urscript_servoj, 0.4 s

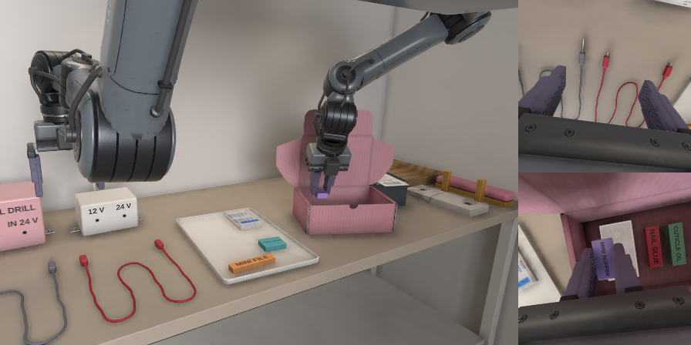R joints 68 44 -109 103 -53 -48 -13, 456 -257 95, 39 -18 -90, -42 -91 0, 25. L joints 21 5 -3 83 25 -105 155, 542 295 155, 0 0 -100, -4 -100 0, 94. Torso joints 705. Base. Camera -241 382 380, 81 -53 -26, -54 -84 3
servoj([1.1865, 0.7678, -1.8994, 1.8063, -0.9335, -0.8339, -0.2251]) # right
rq_move(187) # right
servoj([0.3666, 0.0937, -0.0565, 1.4560, 0.4304, -1.8390, 2.7055]) # left
rq_move(0) # left
set_torso([0.705])
set_base([0.000, 0.000, 0.0000])

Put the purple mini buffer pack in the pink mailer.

servoj([1.1206, 0.7196, -1.9455, 1.6733, -0.7679, -0.8160, -0.3512]) # right
rq_move(192) # right
set_base([0.000, 0.000, 0.0001])
